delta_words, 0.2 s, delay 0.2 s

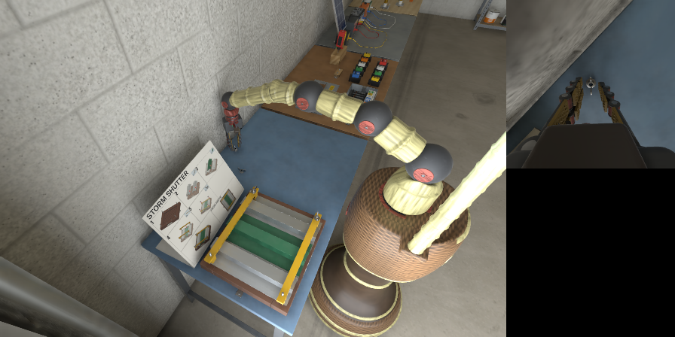R -123 995 1054, 0 100 0, 94 0 34, 34. Base. Camera 1834, -2 75 66, 100 3 0

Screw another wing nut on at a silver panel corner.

R down 16 tipaway 0 close 34 B500500500
